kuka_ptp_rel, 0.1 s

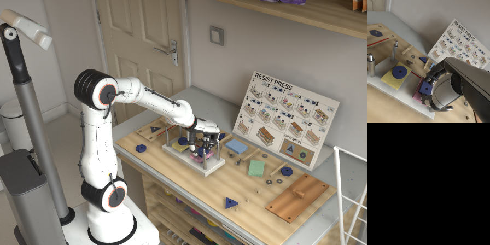R joints -14 1 132 -20 12 18, 549 132 78, 0 0 -100, 99 15 0, 39, tips 21 36 176, 34 97 178, 9 97 177, -15 61 79, -31 59 72. Torso joints 495. Base. Camera -289 -1033 1185, 45 69 -56, 82 -58 -5

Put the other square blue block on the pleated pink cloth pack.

GRIP(24.4)
SET_thumb({thumb_x -1.0, thumb_y -6.0, thumb_z 1.0})
SET_index({index_x 0.6, index_y 3.7, index_z 1.1})
SET_middle({middle_x 0.0, middle_y 3.0, middle_z 1.0})
